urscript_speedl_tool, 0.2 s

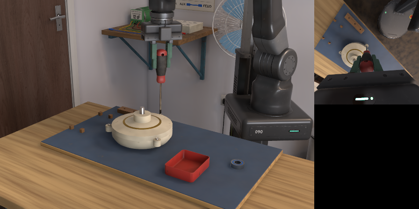R 14 308 1141, -1 100 1, 96 0 28, 31. Camera 529, 0 36 93, 100 -1 0

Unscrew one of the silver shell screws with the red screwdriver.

speedl(in_tool([0.001, -0.002, -0.018, 0.00, 0.00, 0.00]), a=5)
rq_move(205)
